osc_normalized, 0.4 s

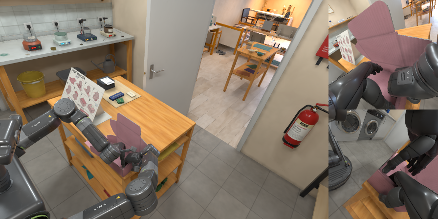R 518 -68 867, 0 0 -100, -29 96 0, 6, tips 14 40 123, 21 63 124, 4 60 124, -12 59 121, -27 61 109. L 505 -16 943, 23 -6 -97, -60 -79 -9, 96, tips 14 11 123, 21 -105 124, 4 -106 125, -13 -107 122, -28 -104 102. Base. Camera 98 -566 1807, 63 49 -60, 67 -73 11

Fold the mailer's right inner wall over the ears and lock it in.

[-0.001, 0.001, 0.039, 0.000, 0.000, 0.000, 0.81, 0.003, -0.025, 0.006, 0.003, 0.008, 0.000, 0.004, 0.017, 0.002, 0.001, 0.013, 0.000, 0.001, 0.010, 0.000, 0.000, 0.001, -0.027, 0.000, 0.000, 0.000, -0.80, 0.000, 0.000, 0.000, 0.000, 0.000, 0.000, 0.000, 0.000, 0.000, 0.000, 0.000, 0.000, 0.000, 0.000, 0.000, 0.000, 0.000, 0.000]
